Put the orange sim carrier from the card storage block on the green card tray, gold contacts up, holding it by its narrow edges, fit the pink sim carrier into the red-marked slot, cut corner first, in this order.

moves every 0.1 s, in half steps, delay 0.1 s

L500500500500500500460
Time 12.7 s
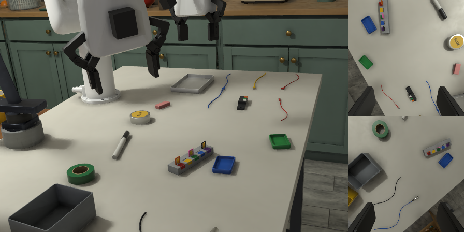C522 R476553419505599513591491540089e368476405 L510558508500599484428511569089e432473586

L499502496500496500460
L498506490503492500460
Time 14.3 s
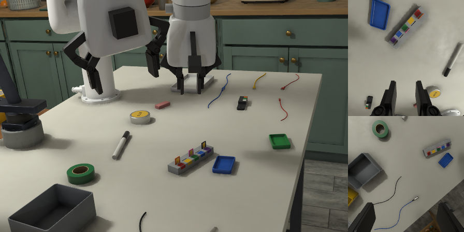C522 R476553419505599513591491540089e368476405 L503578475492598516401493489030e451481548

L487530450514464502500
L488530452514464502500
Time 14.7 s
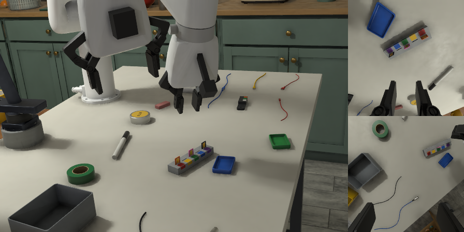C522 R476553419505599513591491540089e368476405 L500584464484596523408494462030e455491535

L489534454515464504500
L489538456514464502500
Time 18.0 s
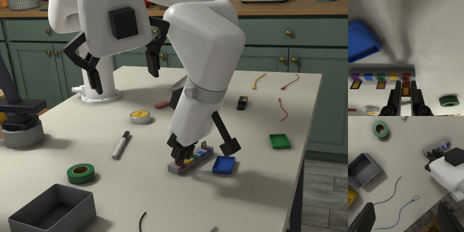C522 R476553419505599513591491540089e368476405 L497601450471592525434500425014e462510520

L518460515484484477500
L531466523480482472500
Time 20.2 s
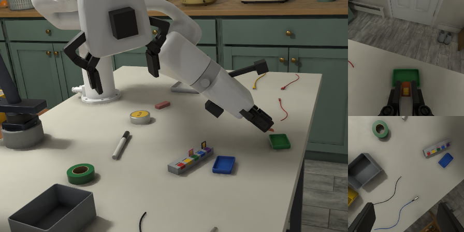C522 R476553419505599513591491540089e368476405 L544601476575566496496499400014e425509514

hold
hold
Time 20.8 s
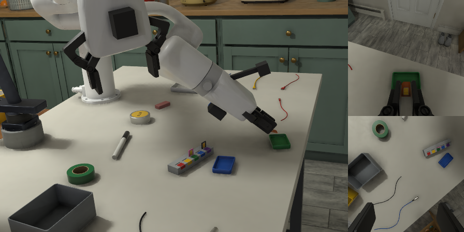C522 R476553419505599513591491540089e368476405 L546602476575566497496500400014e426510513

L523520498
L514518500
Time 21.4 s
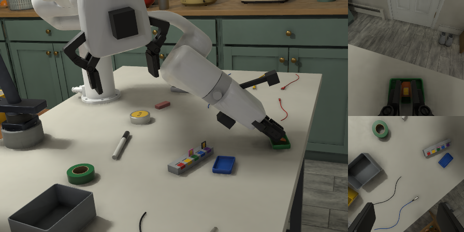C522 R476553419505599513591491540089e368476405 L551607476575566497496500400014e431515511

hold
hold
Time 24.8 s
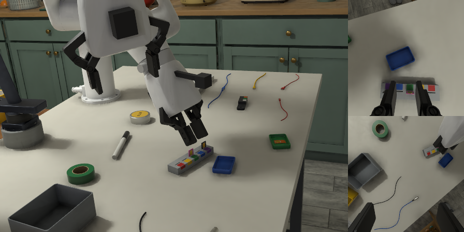C522 R476553419505599513591491540089e368476405 L502598459538586467433501425030e439483541

L494502499500502503500
hold
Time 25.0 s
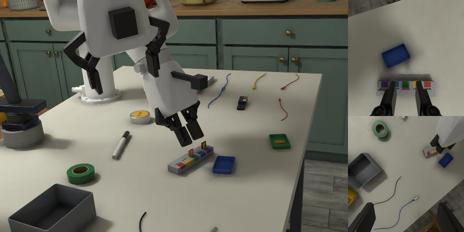C522 R476553419505599513591491540089e368476405 L501598459537587467433501426030e439483541

hold
L500508500
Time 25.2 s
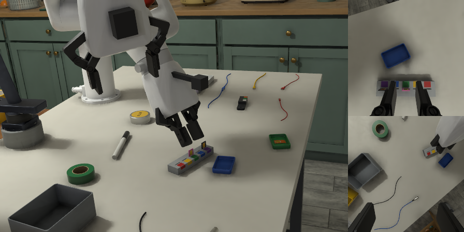C522 R476553419505599513591491540089e368476405 L501598459537587466433500426030e440483541

L501518502500502500494
L501526502
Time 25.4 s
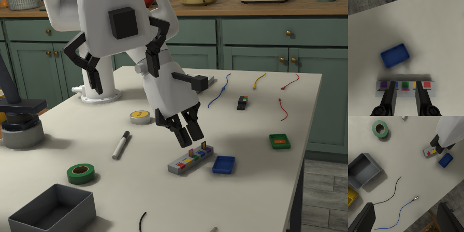C522 R476553419505599513591491540089e368476405 L501600459536587466432500426030e440483540

L500526500
L500520500
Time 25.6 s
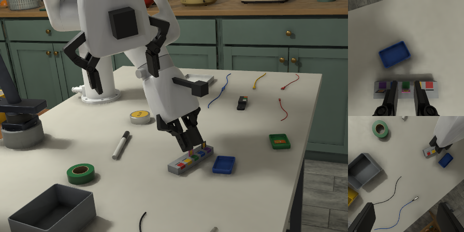C522 R476553419505599513591491540089e368476405 L501602459536587466432500427024e440484539

L500512500
hold
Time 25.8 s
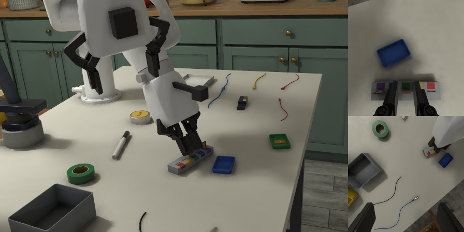C522 R476553419505599513591491540089e368476405 L501605459536587466432500427024e440486537

hold
hold
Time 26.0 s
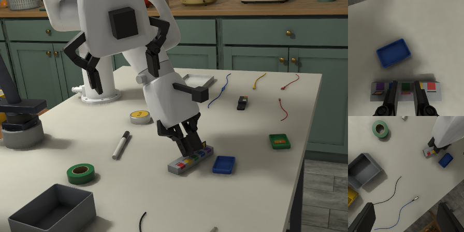C522 R476553419505599513591491540089e368476405 L501605459536587466432500427024e440486536

L500500500500500500487
hold
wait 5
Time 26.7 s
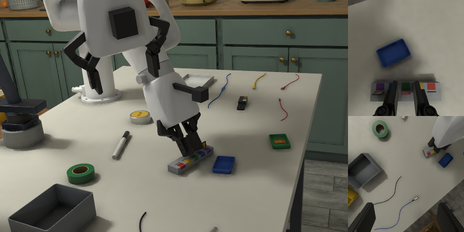C522 R476553419505599513591491540089e368476405 L501605459536587466432500427021e440486536

hold
hold
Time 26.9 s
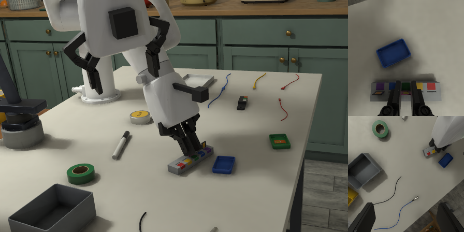C522 R476553419505599513591491540089e368476405 L501605459536587466432500427015e440486536

hold
hold
L500500500500500500490
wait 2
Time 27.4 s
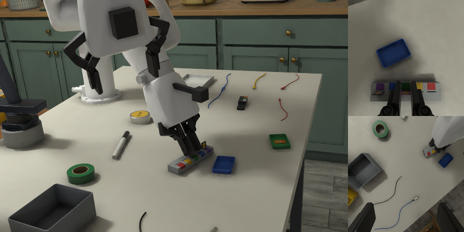C522 R476553419505599513591491540089e368476405 L501605459536587466432500427015e440486536

hold
hold
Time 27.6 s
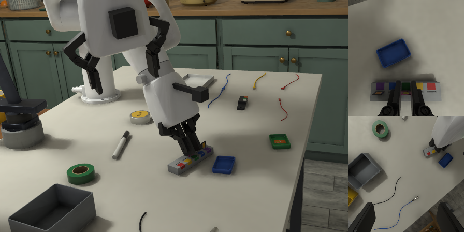C522 R476553419505599513591491540089e368476405 L501605459536587466432500427014e440486536

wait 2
L500496500
L500490500
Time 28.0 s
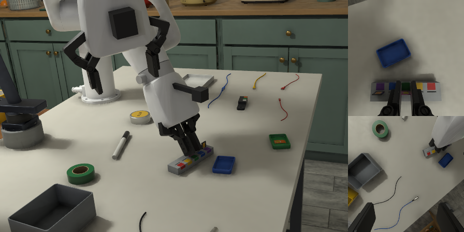C522 R476553419505599513591491540089e368476405 L501605459536587466432500427014e440486537

L500484500
L496482498
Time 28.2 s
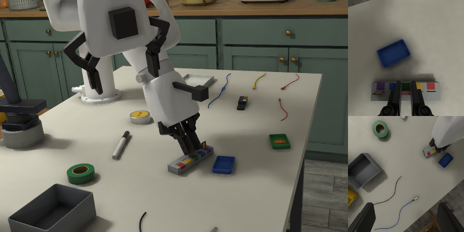C522 R476553419505599513591491540089e368476405 L501603459536587466432500427014e440485538

L485480486
L476482473
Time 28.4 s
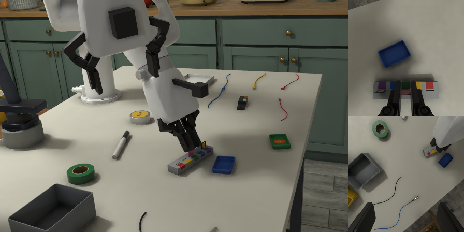C522 R476553419505599513591491540089e368476405 L501601459536587466432500427014e439484539

L469494466
L470504467
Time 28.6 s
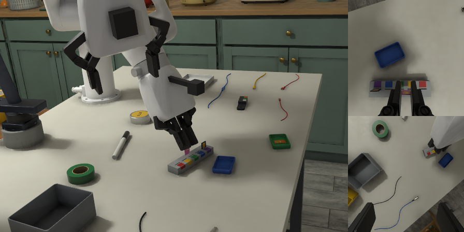C522 R476553419505599513591491540089e368476405 L498600455536587466432500427014e438484539

L477510477
L489508488
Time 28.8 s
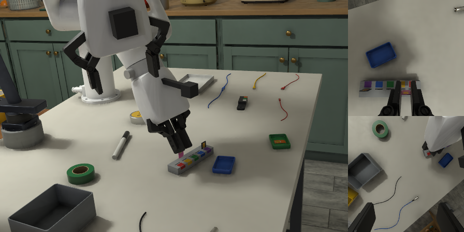C522 R476553419505599513591491540089e368476405 L495601452536587466432500427014e436485537

hold
hold
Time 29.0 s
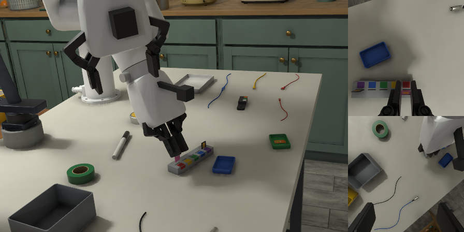C522 R476553419505599513591491540089e368476405 L494601451536587466432500427014e436485536

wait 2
L500502500
L500504500
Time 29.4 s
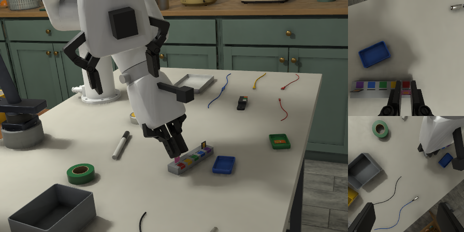C522 R476553419505599513591491540089e368476405 L494601451536587466432500427014e436485536

L500504500
L500502500
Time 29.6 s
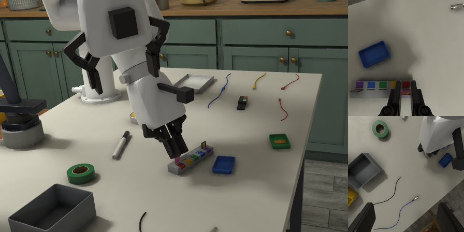C522 R476553419505599513591491540089e368476405 L494602452536587466432500427014e436486536

L500504500
L502504499
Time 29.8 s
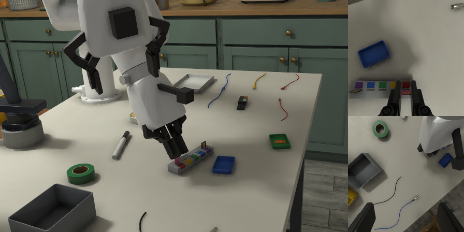C522 R476553419505599513591491540089e368476405 L494602451536587466432500427014e436486536

L502504499
hold
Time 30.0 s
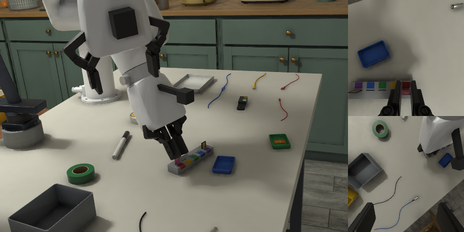C522 R476553419505599513591491540089e368476405 L494602451536587466432500427014e436486535

hold
hold
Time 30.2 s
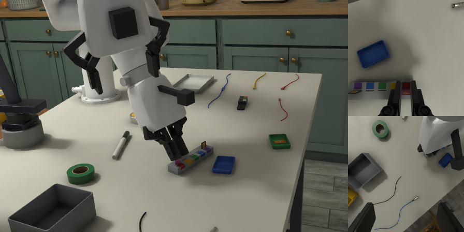C522 R476553419505599513591491540089e368476405 L494603451536587466432500427014e436486535

L500504500
L500508500
L500510500
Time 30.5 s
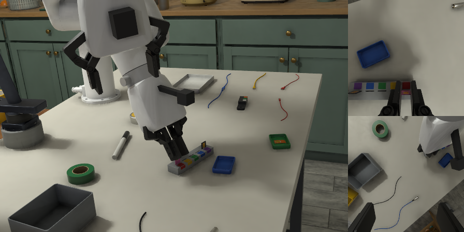C522 R476553419505599513591491540089e368476405 L494603451536587466432500427014e436486535

L500508500
L500506500
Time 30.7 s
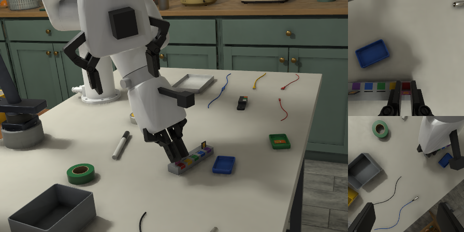C522 R476553419505599513591491540089e368476405 L494604451536587466432500427014e436487534

hold
L500502500
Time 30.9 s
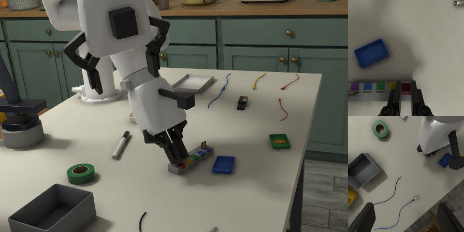C522 R476553419505599513591491540089e368476405 L494605451536587466432500427014e436487534

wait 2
L500502500500500500510
hold
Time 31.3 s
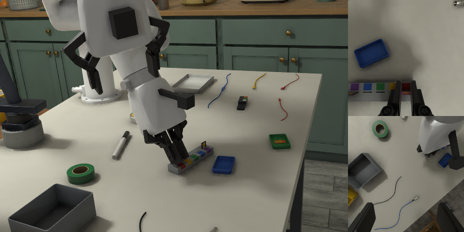C522 R476553419505599513591491540089e368476405 L494605451536587466432500427014e436487534

hold
hold
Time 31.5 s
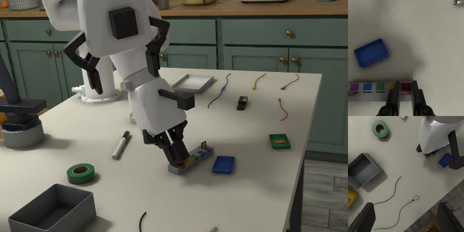C522 R476553419505599513591491540089e368476405 L494605451536587466432500427024e436487533

hold
hold
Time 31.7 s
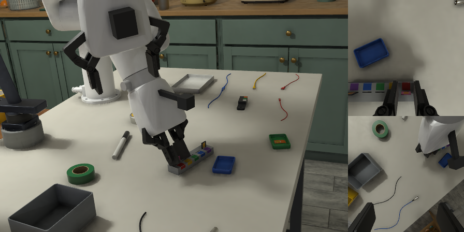C522 R476553419505599513591491540089e368476405 L494605451536587466432500427024e436487533

L500496500500500500506
L500492500
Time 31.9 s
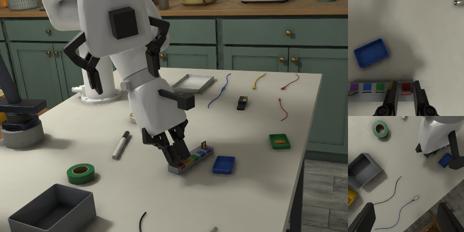C522 R476553419505599513591491540089e368476405 L494605451536587466432500427025e436487533

L498480501500500500522
L495466503
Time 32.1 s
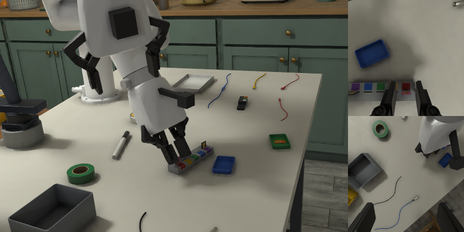C522 R476553419505599513591491540089e368476405 L494604451536587466432500427031e436487534

L492448506
L486436515
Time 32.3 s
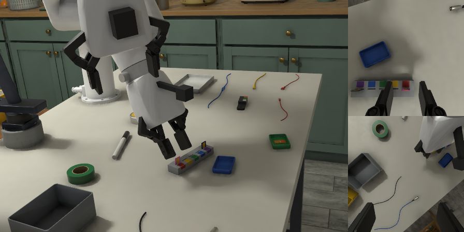C522 R476553419505599513591491540089e368476405 L493599452536587466432500427045e436485537

L484426516
L481428518
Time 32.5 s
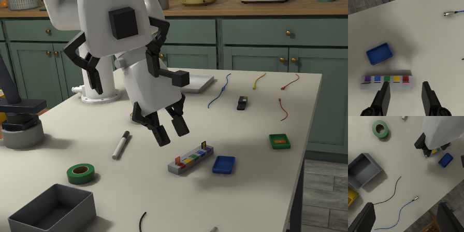C522 R476553419505599513591491540089e368476405 L492592453536587465432499427050e435481543

L484438516
L489456512503500500500
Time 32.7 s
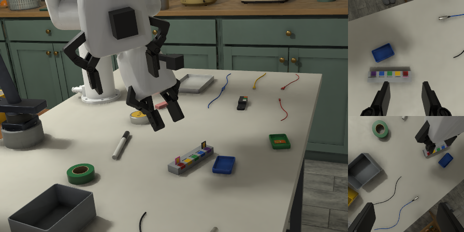C522 R476553419505599513591491540089e368476405 L490583455536586465432499427050e435477554

L492476506
L497488502
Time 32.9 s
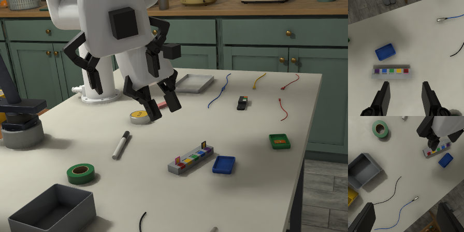C522 R476553419505599513591491540089e368476405 L489580456536587466432500427050e436476557

hold
L500500500
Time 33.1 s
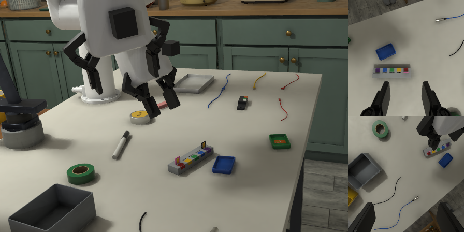C522 R476553419505599513591491540089e368476405 L489579456536587466432500427050e436476558

hold
hold
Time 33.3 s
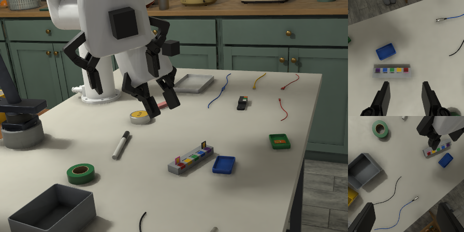C522 R476553419505599513591491540089e368476405 L489579456536587466432500427050e436476558

hold
hold
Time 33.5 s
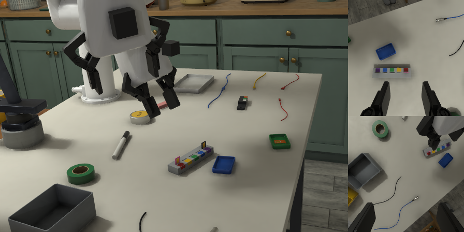C522 R476553419505599513591491540089e368476405 L489579456536587466432500427050e436476558

hold
hold
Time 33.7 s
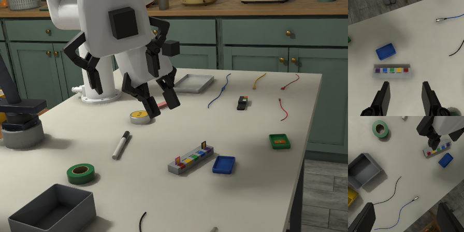C522 R476553419505599513591491540089e368476405 L489579456536587466432500427050e436476558

hold
hold
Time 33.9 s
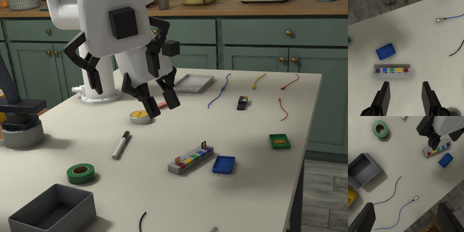C522 R476553419505599513591491540089e368476405 L489580456536587466432500427050e436476558

done
